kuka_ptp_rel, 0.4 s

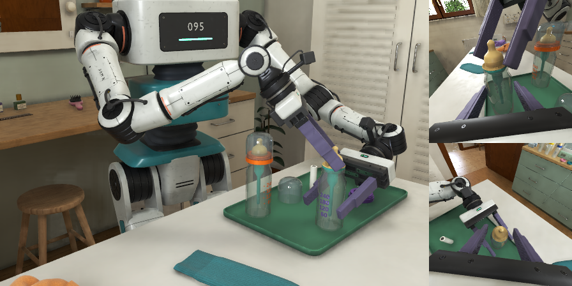R joints 55 8 -50 88 -136 76 7, 579 85 961, 42 50 -76, 77 -64 0, 71. L joints 41 22 -32 55 -76 72 -86, 581 65 861, 12 -92 -37, -99 -13 0, 76. Torso joints 374. Base. Camera 1174 -562 1248, -82 49 -29, 52 86 -1

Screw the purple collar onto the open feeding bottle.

R: PTP_REL {A1 0.11, A2 0.20, A3 0.12, A4 0.26, A5 0.21, A6 0.27, A7 0.02}
R: GRIP(84.2)
L: PTP_REL {A1 -0.08, A2 0.92, A3 0.32, A4 0.50, A5 0.41, A6 0.65, A7 0.12}
